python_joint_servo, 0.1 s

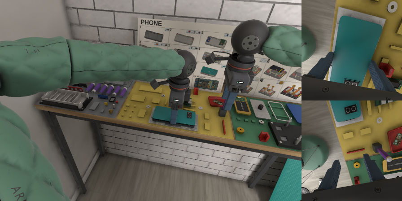R joints 106 7 -87 88 106 -95 -9, 701 219 133, 0 -1 -100, 100 2 0, 50. L joints -42 124 41 111 111 -75 -47, 707 383 31, 0 0 -100, 100 3 0, 76. Torso joints 442. Camera 190 362 488, 77 17 -62, 24 -97 3
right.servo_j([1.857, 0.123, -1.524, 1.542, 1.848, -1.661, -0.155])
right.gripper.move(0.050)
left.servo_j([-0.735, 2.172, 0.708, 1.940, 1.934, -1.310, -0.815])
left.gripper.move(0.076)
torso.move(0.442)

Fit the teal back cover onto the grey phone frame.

left.servo_j([-0.738, 2.172, 0.706, 1.941, 1.930, -1.305, -0.814])
left.gripper.move(0.063)
